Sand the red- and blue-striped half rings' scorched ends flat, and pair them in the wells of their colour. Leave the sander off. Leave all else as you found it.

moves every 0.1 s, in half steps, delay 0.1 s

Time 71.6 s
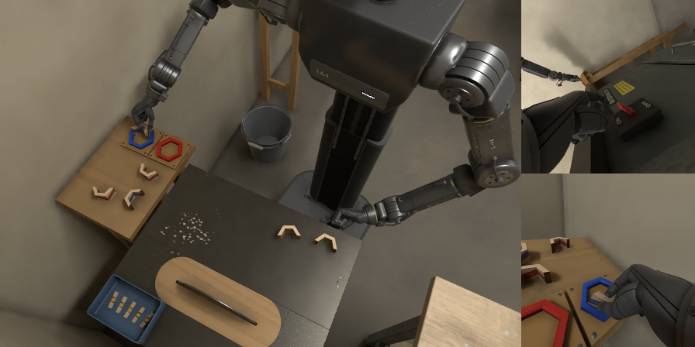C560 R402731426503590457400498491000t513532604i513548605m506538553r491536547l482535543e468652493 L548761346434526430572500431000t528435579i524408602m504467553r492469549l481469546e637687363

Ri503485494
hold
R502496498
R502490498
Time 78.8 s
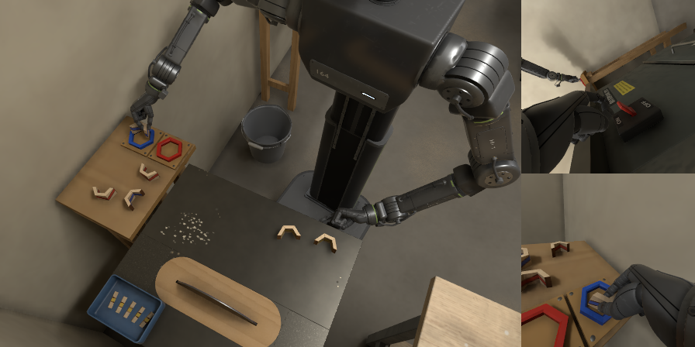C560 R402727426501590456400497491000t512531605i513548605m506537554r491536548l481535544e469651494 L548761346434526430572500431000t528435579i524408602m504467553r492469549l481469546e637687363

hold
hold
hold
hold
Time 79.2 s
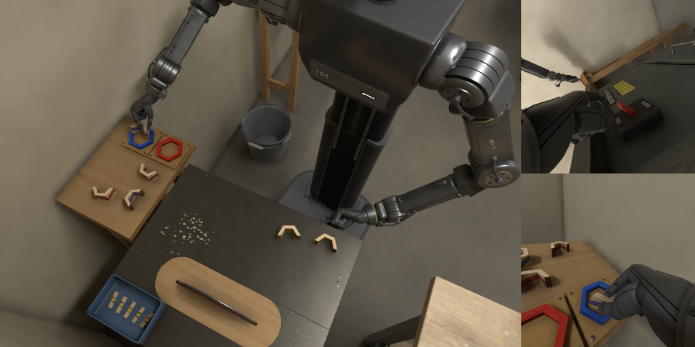C560 R402727426501590456400497491000t512531605i513548605m506537554r491536548l481535544e469651494 L548761346434526430572500431000t528435579i524408602m504467553r492469549l481469546e637687363

hold
hold
hold
hold
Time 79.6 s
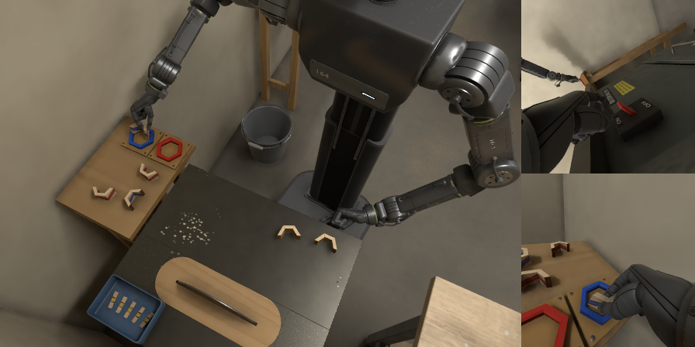C560 R402727426501590456400497491000t512531605i513548605m506537554r491536548l481535544e469651494 L548761346434526430572500431000t528435579i524408602m504467553r492469549l481469546e637687363

hold
hold
hold
R502498498506504500500e496498496
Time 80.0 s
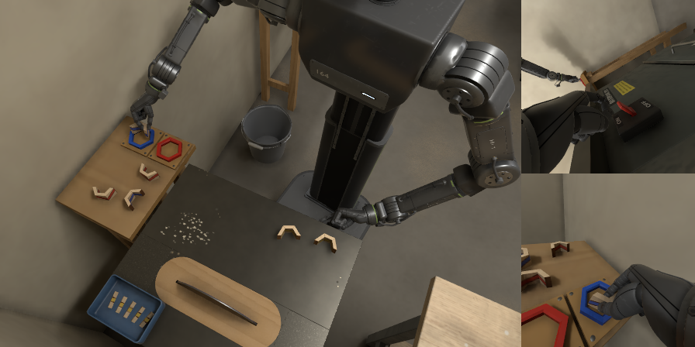C560 R402727426501590456400497491000t512531605i513548605m506537554r491536548l481535544e469651494 L548761346434526430572500431000t528435579i524408602m504467553r492469549l481469546e637687363

R502498496512508499500i501494498r500499501l501500501
R503498492516512499500t501506498
R503498492518512499500m500500501
R503498492518512499500
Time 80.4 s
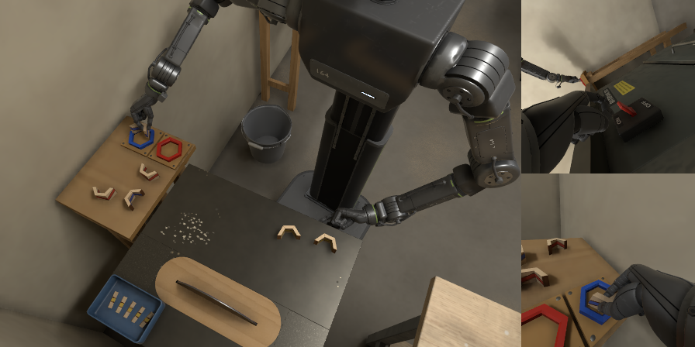C560 R402728425500592462400498495000t512531605i513548605m506537554r491535549l482535544e469652493 L548761346434526430572500431000t528435579i524408602m504467553r492469549l481469546e637687363

R504498494518512499500r500500501l500499501
hold
hold
R502498498502502500500
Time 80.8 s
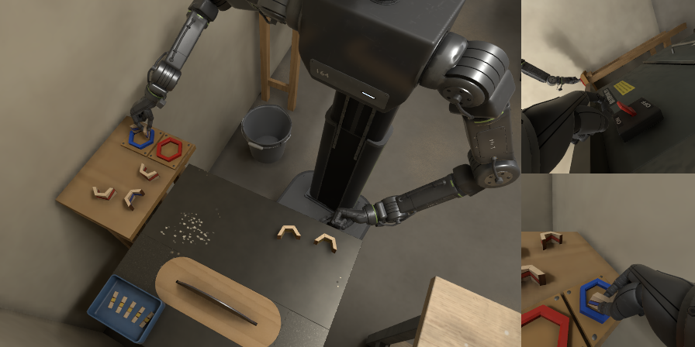C560 R402728425499595470400499501000t512531605i513548605m506537555r491535550l481534545e468654492 L548761346434526430572500431000t528435579i524408602m504467553r492469549l481469546e637687363

hold
hold
hold
hold
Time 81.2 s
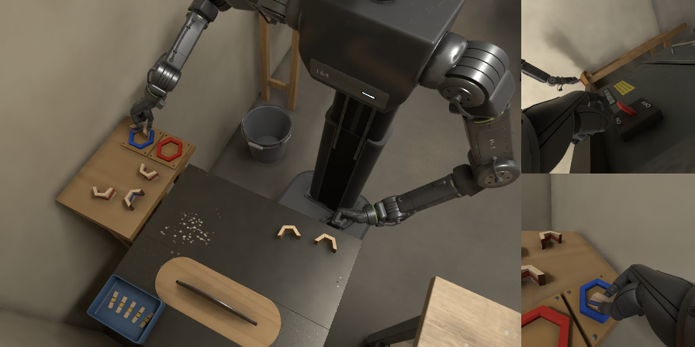C560 R402728424499596471400499501000t512531605i513548605m506537555r491535550l481534545e468654491 L548761346434526430572500431000t528435579i524408602m504467553r492469549l481469546e637687363

hold
hold
R500502502
R500506502
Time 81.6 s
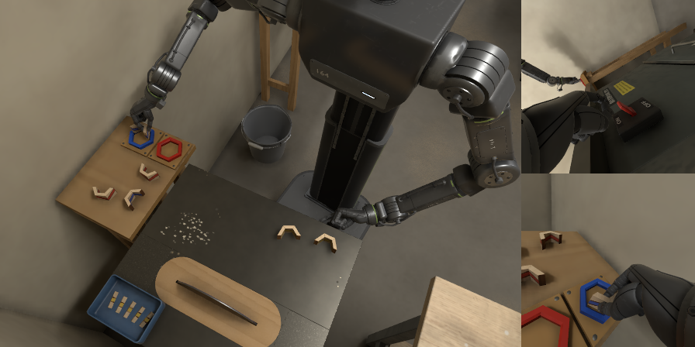C560 R402728424499596471400499501000t512531605i513548605m506537555r491535550l481534545e468654491 L548761346434526430572500431000t528435579i524408602m504467553r492469549l481469546e637687363

R502506504
R502506504
R500504502
R498502500
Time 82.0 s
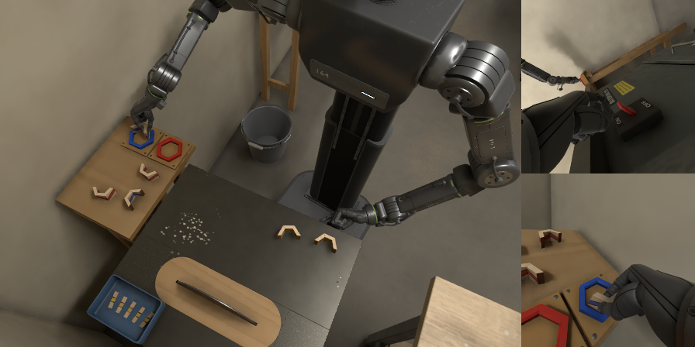C560 R402729425499596470400499501000t512531605i513548605m506537555r491535550l482534545e468654491 L548761346434526430572500431000t528435579i524408602m504467553r492469549l481469546e637687363

R500502496
R502502494
R504502496
R506500500
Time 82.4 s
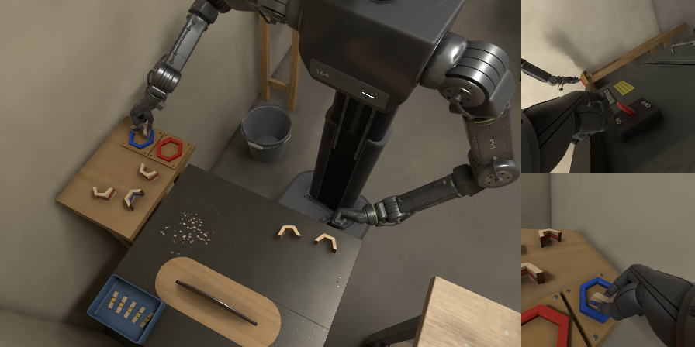C560 R402729424499596471400499501000t513531605i513548605m506537555r491535550l482534545e468655491 L548761346434526430572500431000t528435579i524408602m504467553r492469549l481469546e637687363

R506500502
R504500504
R500500502
R496502500
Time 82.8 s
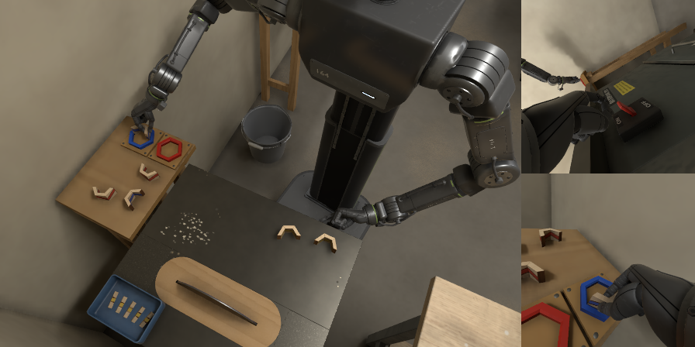C560 R402730425499596470400499501000t512531605i513548605m506537555r491535550l482534545e468655491 L548761346434526430572500431000t528435579i524408602m504467553r492469549l481469546e637687363

R498502498
R500502496
R504502498
R504502500
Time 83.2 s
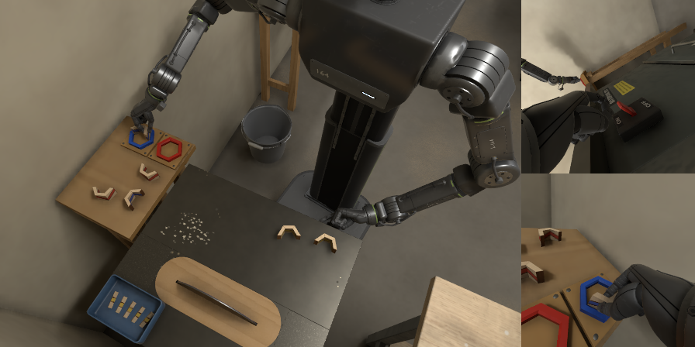C560 R402730425499596470400499501000t513531605i513548605m506537555r491535550l482534545e468656491 L548761346434526430572500431000t528435579i524408602m504467553r492469549l481469546e637687363

hold
hold
R502500500
hold
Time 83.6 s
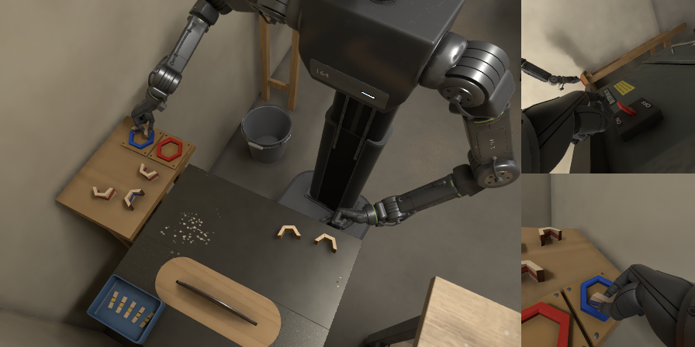C560 R402731425499596470400499501000t513531605i513548605m506537555r491535550l482534545e468656491 L548761346434526430572500431000t528435579i524408602m504467553r492469549l481469546e637687363

hold
hold
hold
hold
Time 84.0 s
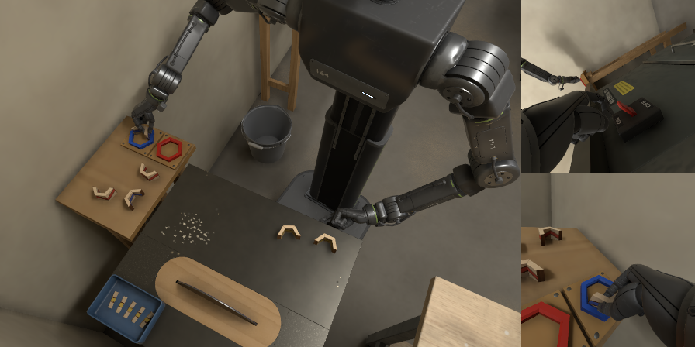C560 R402731425499596471400499501000t513531605i513548605m506537555r491535550l482534545e468656491 L548761346434526430572500431000t528435579i524408602m504467553r492469549l481469546e637687363

hold
R502502500
R502504500
hold
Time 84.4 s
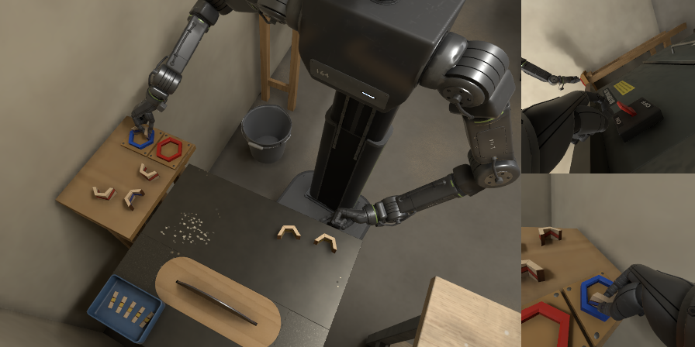C560 R402731425499596470400499501000t513531605i513548605m506537555r491535550l482534545e468656491 L548761346434526430572500431000t528435579i524408602m504467553r492469549l481469546e637687363

hold
hold
Rt502505499i501496499m500500501
Rt501502500i500499500
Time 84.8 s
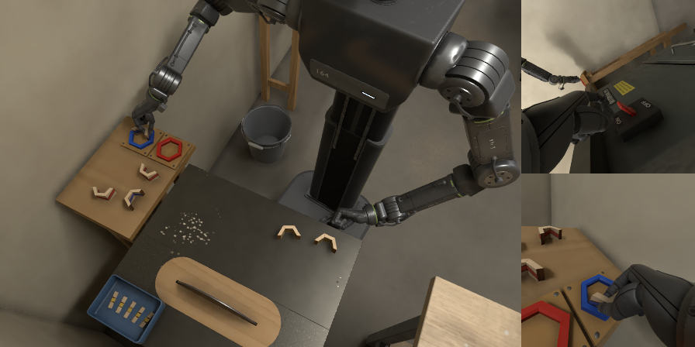C560 R402731425499596470400499501000t513531605i513548605m506537555r491535550l482534545e468657490 L548761346434526430572500431000t528435579i524408602m504467553r492469549l481469546e637687363

Rt500499500i500501500m500500499
Rm500500499
Rt500498500i500502500
Rt500497500i500502500
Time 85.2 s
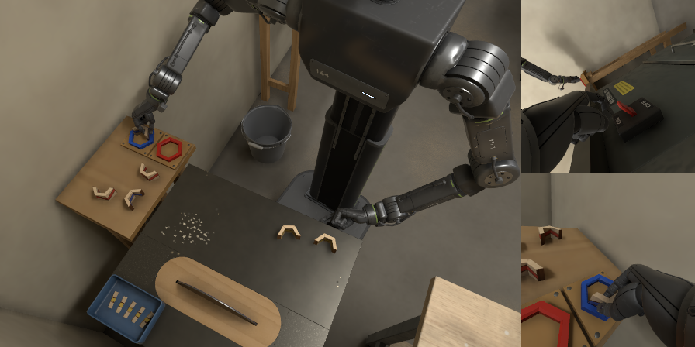C560 R402731425499596470400499501001t513529605i514550606m506537555r491535550l482534545e468657490 L548761346434526430572500431000t528435579i524408602m504467553r492469549l481469546e637687363

Rt500494500i499505500m500500501r500500501
Rt500495500m500499504r500499502l500500501
Rr500498503l500500502
Rt500499500m499500503l500500503
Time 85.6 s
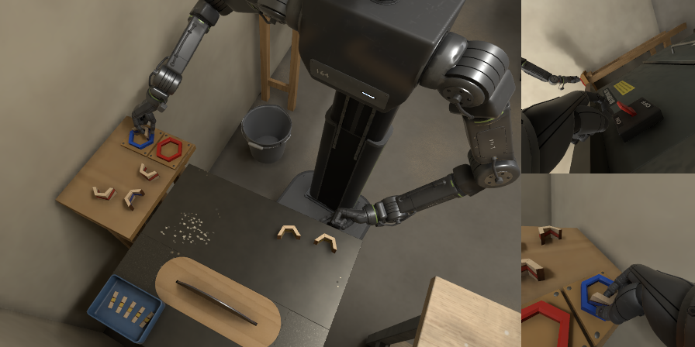C560 R402731425499596470400499501008t513524605i513554606m506536557r491535551l481534546e468657490 L548761346434526430572500431000t528435579i524408602m504467553r492469549l481469546e637687363

Rm499501503r500499503
hold
Rm500500502l501500501
Rm500500502r500501501
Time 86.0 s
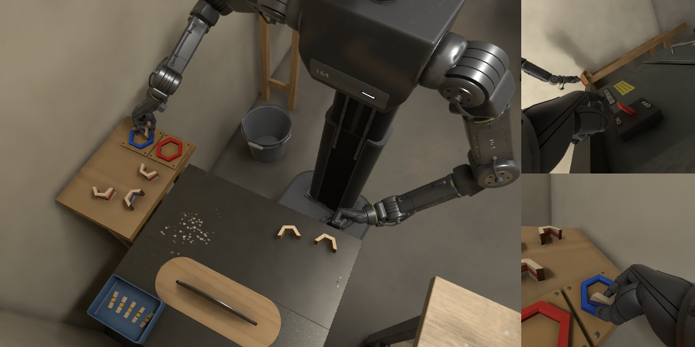C560 R402731425499596471400499501010t513524605i513555606m505537561r491533554l481534548e468657490 L548761346434526430572500431000t528435579i524408602m504467553r492469549l481469546e637687363

hold
hold
Rr500500501l500499501
hold
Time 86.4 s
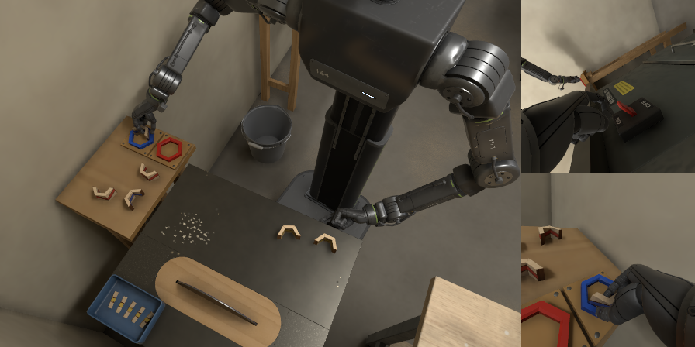C560 R402731425499596470400499501010t513524605i513555606m505537562r491534555l482534549e468657490 L548761346434526430572500431000t528435579i524408602m504467553r492469549l481469546e637687363

hold
hold
hold
hold
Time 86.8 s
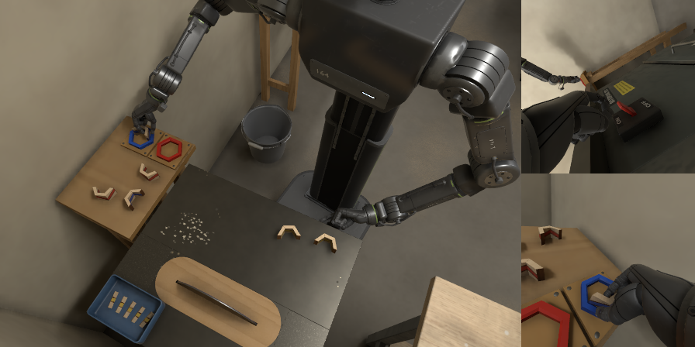C560 R402731425499596470400499501010t513524605i513555606m505537562r491534556l482533550e468657490 L548761346434526430572500431000t528435579i524408602m504467553r492469549l481469546e637687363

hold
hold
hold
hold
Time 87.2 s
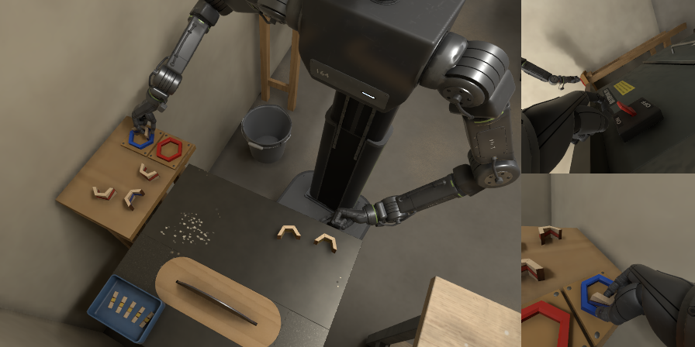C560 R402731425499596470400499501010t513524605i513555606m505537562r491534556l482533550e468657490 L548761346434526430572500431000t528435579i524408602m504467553r492469549l481469546e637687363

hold
hold
hold
hold
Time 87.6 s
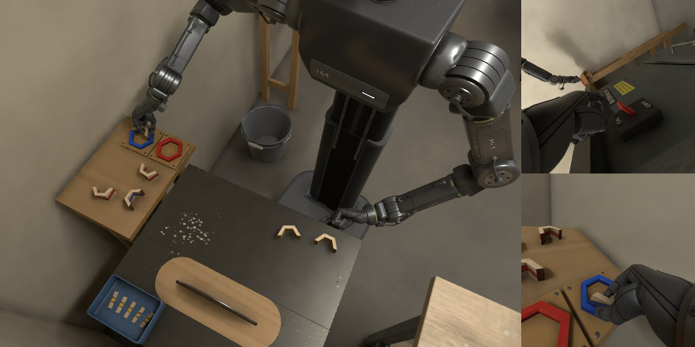C560 R402731425499596471400499501010t513524605i513555606m505537562r491534556l482533550e468657490 L548761346434526430572500431000t528435579i524408602m504467553r492469549l481469546e637687363

hold
hold
hold
hold
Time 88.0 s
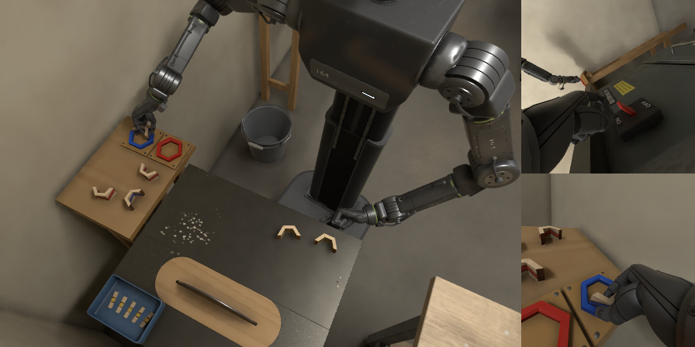C560 R402731425499596470400499501010t513524605i513555606m505537562r491534556l482533550e468657490 L548761346434526430572500431000t528435579i524408602m504467553r492469549l481469546e637687363

hold
hold
hold
hold
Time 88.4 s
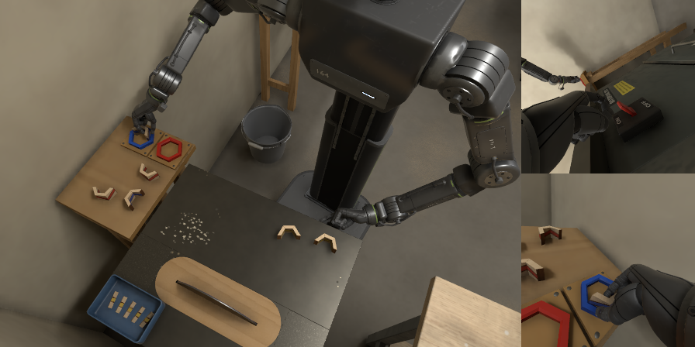C560 R402731425499596471400499501010t513524605i513555606m505537562r491534556l482533550e468657490 L548761346434526430572500431000t528435579i524408602m504467553r492469549l481469546e637687363

hold
hold
hold
hold
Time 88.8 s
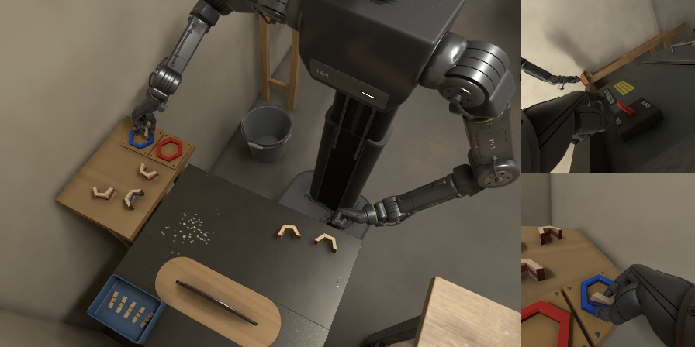C560 R402731425499596470400499501010t513524605i513555606m505537562r491534556l482533550e468657490 L548761346434526430572500431000t528435579i524408602m504467553r492469549l481469546e637687363

hold
hold
hold
hold
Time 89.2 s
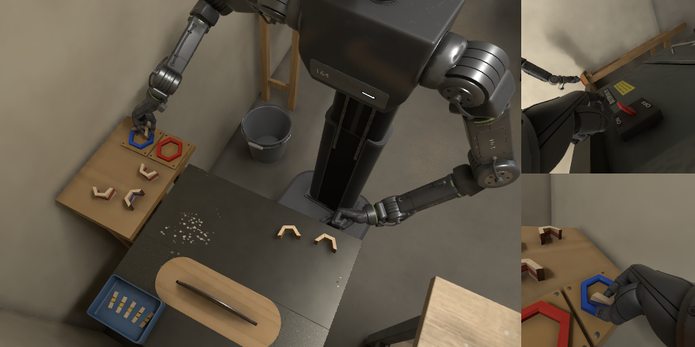C560 R402731425499596470400499501010t513524605i513555606m505537562r491534556l482533550e468657490 L548761346434526430572500431000t528435579i524408602m504467553r492469549l481469546e637687363

hold
hold
hold
hold
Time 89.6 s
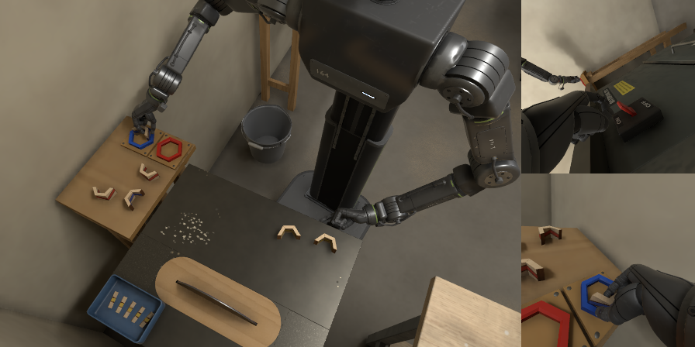C560 R402731425499596470400499501010t513524605i513555606m505537562r491534556l482533550e468657490 L548761346434526430572500431000t528435579i524408602m504467553r492469549l481469546e637687363

hold
hold
hold
hold
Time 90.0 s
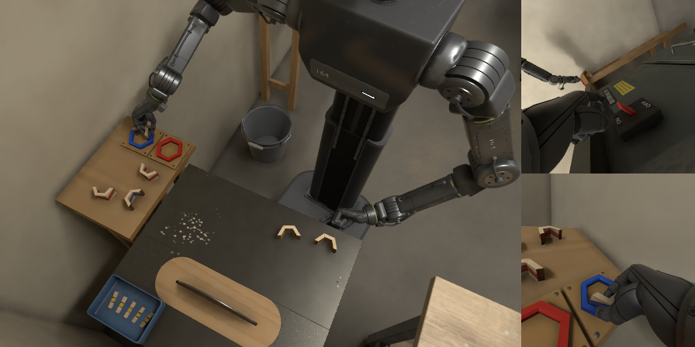C560 R402731425499596470400499501010t513524605i513555606m505537562r491534556l482533550e468657490 L548761346434526430572500431000t528435579i524408602m504467553r492469549l481469546e637687363

hold
hold
hold
hold
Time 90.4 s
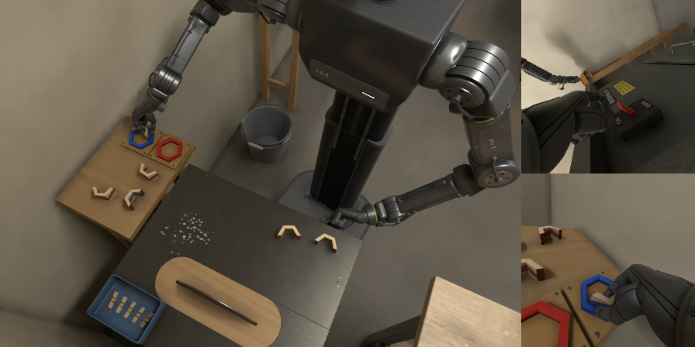C560 R402731425499596471400499501010t513524605i513555606m505537562r491534556l482533550e468657490 L548761346434526430572500431000t528435579i524408602m504467553r492469549l481469546e637687363

hold
hold
hold
hold
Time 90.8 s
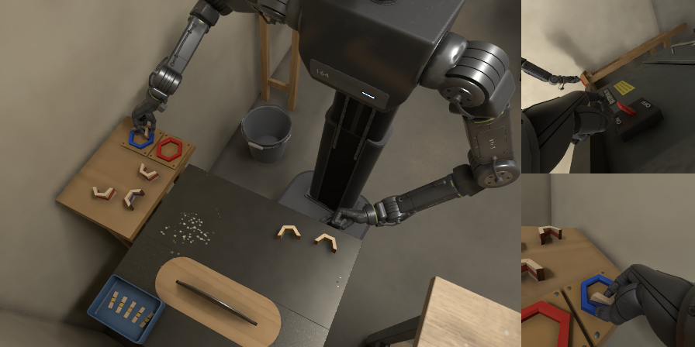C560 R402731425499596470400499501010t513524605i513555606m505537562r491534556l482533550e468657490 L548761346434526430572500431000t528435579i524408602m504467553r492469549l481469546e637687363

hold
hold
hold
hold
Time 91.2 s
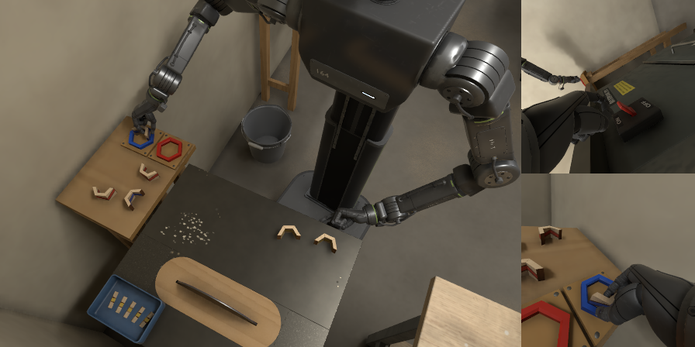C560 R402731425499596471400499501010t513524605i513555606m505537562r491534556l482533550e468657490 L548761346434526430572500431000t528435579i524408602m504467553r492469549l481469546e637687363

hold
hold
hold
hold
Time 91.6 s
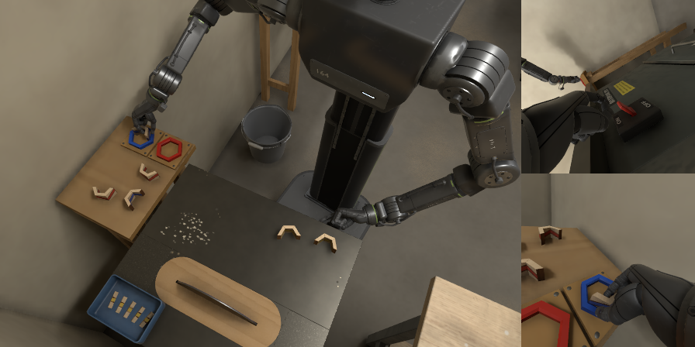C560 R402731425499596470400499501010t513524605i513555606m505537562r491534556l482533550e468657490 L548761346434526430572500431000t528435579i524408602m504467553r492469549l481469546e637687363

hold
hold
hold
R502496500
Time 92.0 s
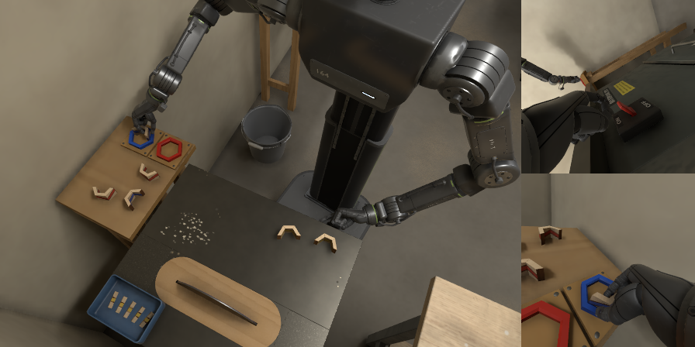C560 R402731425499596471400499501010t513524605i513555606m505537562r491534556l482533550e468657490 L548761346434526430572500431000t528435579i524408602m504467553r492469549l481469546e637687363

R502480500
R502462494
R498448474498492502500e478466504
R496444446494484502500e463462493
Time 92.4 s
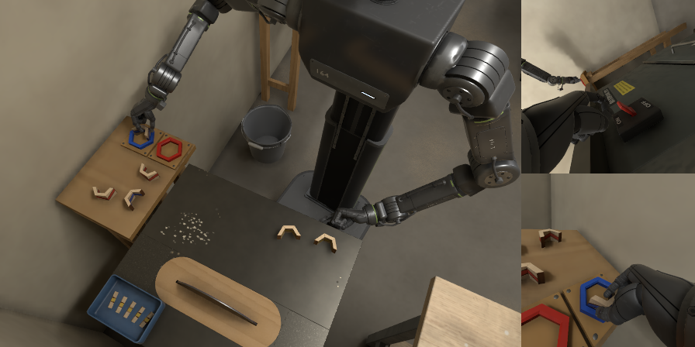C560 R402728424499596470400499501010t513524605i513555606m505537562r491534556l482533550e468655491 L548761346434526430572500431000t528435579i524408602m504467553r492469549l481469546e637687363

R491450414490476501500
R490460392488470499500
R487468381486466499500
R487472377486464499500
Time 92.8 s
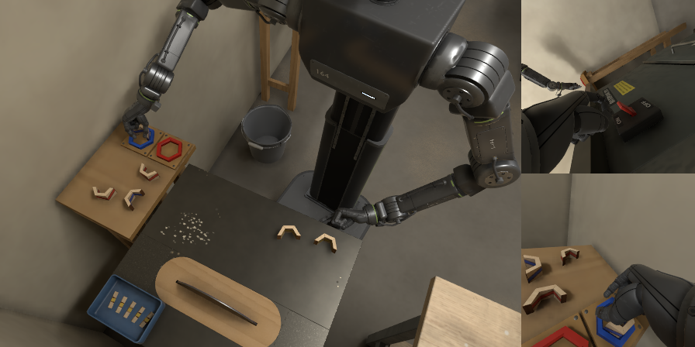C560 R401720410503594466401498488010t513524605i513555606m505537562r491534556l482533550e461650488 L548761346434526430573500431000t528435579i524408602m504467553r492469549l481469546e637687363

R485482377484464499500
R485490377484464499500
R485502379486464499500
R487508381486466499500
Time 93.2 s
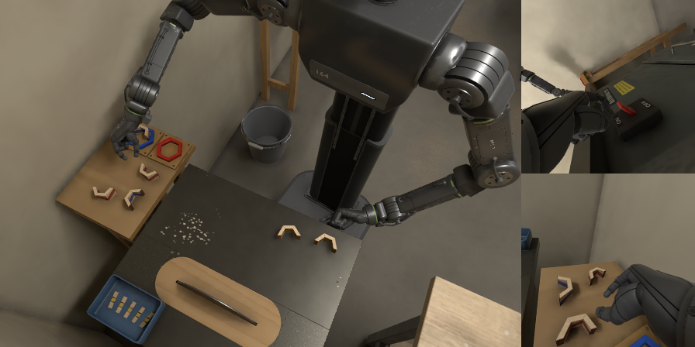C560 R398718390511591460405497468010t513524605i513555606m505537562r491534556l482533550e451650477 L548761346434526430573500431000t528435579i524408602m504467553r492469549l481469546e637687363

R488510391488468499500
R490510400488472499500
R492508418490478499500
R495506436492482499500
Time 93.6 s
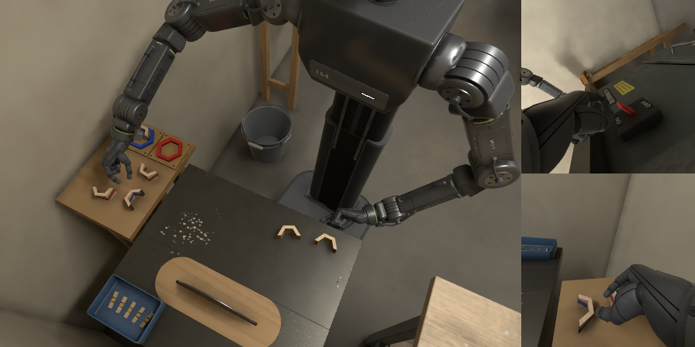C560 R396720373519588456412496453010t513524605i513555606m505537562r491534556l482533550e447657464 L548761346434526430573500431000t528435579i524408602m504467553r492469549l481469546e637687363

R497502460
hold
hold
hold
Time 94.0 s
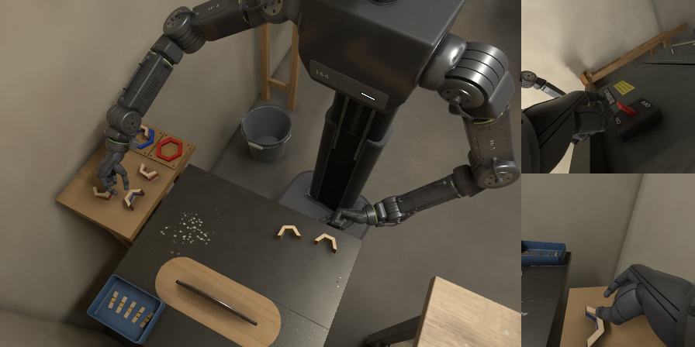C560 R395721366523587456415495447010t513524605i513555606m505537562r491534556l482533550e446660456 L548761346434526430572500431000t528435579i524408602m504467553r492469549l481469546e637687363

hold
hold
hold
hold
